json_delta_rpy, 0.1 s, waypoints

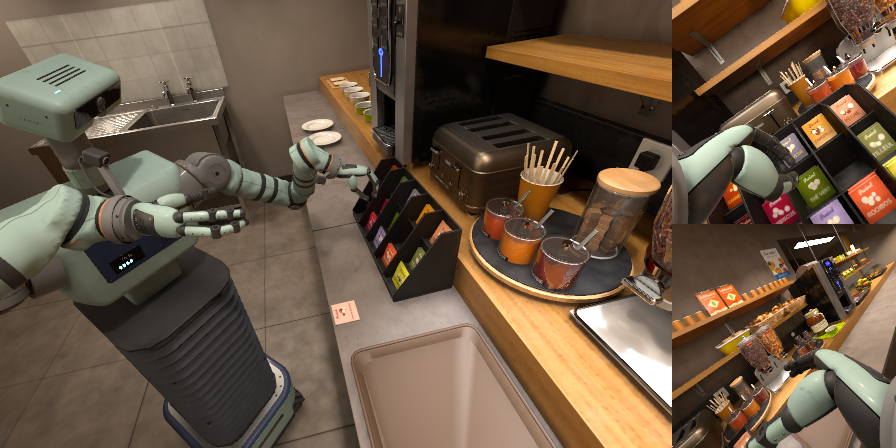R 453 35 1256, 29 94 -18, 95 -30 0, 81, tips 13 -10 103, 18 89 104, 3 90 105. L 448 451 1029, 38 7 -92, -62 -72 -31, 7, tips 13 -31 102, 19 -51 104, 5 -50 104. Camera 811 -168 1478, -50 63 -60, 83 55 -11

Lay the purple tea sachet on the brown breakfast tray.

{"right": {"position": {"x": -0.4, "y": 0.1, "z": 0.3}, "rotation": {"roll": 0.1, "pitch": 0.0, "yaw": 0.0}}, "left": {"position": {"x": 12.2, "y": 19.5, "z": -74.6}, "rotation": {"roll": 10.2, "pitch": 7.9, "yaw": 1.8}, "grip": 0.22, "thumb": {"thumb_x": -0.8, "thumb_y": 7.1, "thumb_z": 2.2}, "index": {"index_x": 0.4, "index_y": -4.2, "index_z": 1.3}, "middle": {"middle_x": 0.4, "middle_y": -3.9, "middle_z": 1.4}}}
